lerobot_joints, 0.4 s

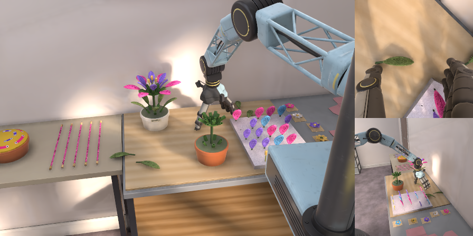R joints -21 76 -12 58 8 40 70, 927 210 47, 14 -7 -99, 53 -84 13, 152, tips 0 -93 176, 30 90 178, 0 90 178, -30 90 178. Torso joints 664. Camera -433 467 864, 86 -6 -51, -9 -100 -3
{"j1.pos": -21.1, "j2.pos": 76.2, "j3.pos": -11.9, "j4.pos": 57.8, "j5.pos": 8.2, "j6.pos": 40.0, "j7.pos": 70.4, "grip.pos": 100, "thumb_x.pos": 0.0, "thumb_y.pos": -93.2, "thumb_z.pos": 175.7, "index_x.pos": 30.3, "index_y.pos": 90.2, "index_z.pos": 178.2, "middle_x.pos": 0.0, "middle_y.pos": 90.2, "middle_z.pos": 178.2, "ring_x.pos": -30.3, "ring_y.pos": 90.2, "ring_z.pos": 178.2, "t1.pos": 663.9}

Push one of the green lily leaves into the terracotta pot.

{"j1.pos": -21.2, "j2.pos": 76.8, "j3.pos": -12.0, "j4.pos": 56.9, "j5.pos": 8.3, "j6.pos": 40.3, "j7.pos": 70.7, "grip.pos": 100, "thumb_x.pos": 0.0, "thumb_y.pos": -92.3, "thumb_z.pos": 176.1, "index_x.pos": 30.3, "index_y.pos": 90.1, "index_z.pos": 178.2, "middle_x.pos": 0.0, "middle_y.pos": 90.1, "middle_z.pos": 178.2, "ring_x.pos": -30.3, "ring_y.pos": 90.1, "ring_z.pos": 178.2, "t1.pos": 663.9}
